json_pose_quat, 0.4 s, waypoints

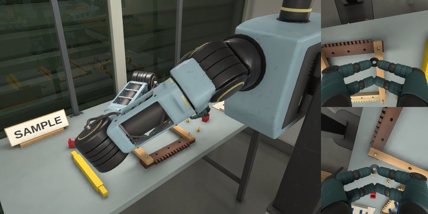R 357 -40 108, 0 0 -100, 92 38 0, 9, tips 19 -13 109, 19 13 109, -19 7 108, -19 -6 108. L 376 194 107, 0 -1 -100, 14 99 -1, 8, tips 19 12 109, 19 -13 109, -19 -7 108, -19 6 108. Base. Camera -193 598 641, 66 -55 -50, -64 -77 1
{"right": {"position": [0.357, -0.040, 0.108], "rotation": [0.002, 0.555, 0.832, 0.000], "gripper": 0.009, "thumb": [0.019, -0.013, 0.109], "index": [0.019, 0.013, 0.109], "middle": [-0.019, 0.007, 0.108], "ring": [-0.019, -0.006, 0.108]}, "left": {"position": [0.376, 0.194, 0.107], "rotation": [0.000, 0.068, 0.998, -0.004], "gripper": 0.008, "thumb": [0.019, 0.012, 0.109], "index": [0.019, -0.013, 0.109], "middle": [-0.019, -0.007, 0.108], "ring": [-0.019, 0.006, 0.108]}, "base": [0.000, 0.000, 0.000]}

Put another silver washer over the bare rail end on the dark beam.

{"right": {"position": [0.359, -0.043, 0.106], "rotation": [0.000, 0.555, 0.832, 0.002], "gripper": 0.000, "thumb": [0.019, -0.010, 0.107], "index": [0.019, 0.008, 0.107], "middle": [-0.019, 0.005, 0.107], "ring": [-0.019, -0.005, 0.107]}, "left": {"position": [0.379, 0.190, 0.107], "rotation": [0.000, 0.068, 0.998, -0.002], "gripper": 0.000, "thumb": [0.019, 0.008, 0.108], "index": [0.019, -0.008, 0.106], "middle": [-0.019, -0.005, 0.107], "ring": [-0.019, 0.004, 0.107]}, "base": [-0.004, 0.008, 0.012]}
